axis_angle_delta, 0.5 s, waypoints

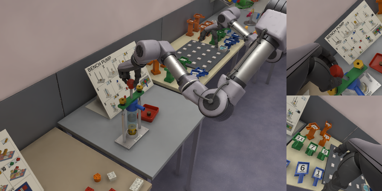R 580 -229 272, 0 0 -100, 100 0 0, 96, tips 15 -12 123, 26 105 124, 5 106 125, -16 106 122, -40 102 103. L 498 451 325, 2 0 -100, -100 -2 -2, 29, tips 15 -25 124, 22 -69 125, 5 -69 126, -12 -43 56, -28 -40 50. Base. Camera -270 1100 966, 60 -56 -58, -68 -73 1

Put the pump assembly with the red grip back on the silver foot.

right position: 0.1 0.0 0.1; rotation: 0.91 -0.15 0.39 0.1; thumb: 0.0 0.0 0.0
left position: 0.1 0.0 -0.4; rotation: -0.03 1.00 0.00 0.6; gripper: 1.5; thumb: 0.5 -3.9 -1.6; index: -0.2 1.9 -0.6; middle: 0.0 2.2 -0.9; ring: 0.0 0.0 0.0; little: 0.0 0.1 0.1
base: 0.0 0.0 0.0
